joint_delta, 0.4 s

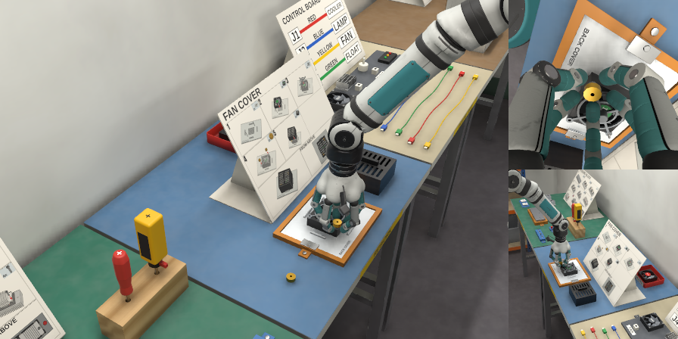R joints -40 42 101 0 37 43, 474 350 55, 0 0 -100, 100 -6 0, 33, tips 0 -24 146, 23 -7 147, 14 20 147, -15 19 147, -23 -8 147. Torso joints 707. Base. Camera -206 1064 922, 66 -46 -59, -58 -81 -1

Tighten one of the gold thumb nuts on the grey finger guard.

R500501499501500019499t500501500i500500500m500500501r501500500l500501499 B500500500
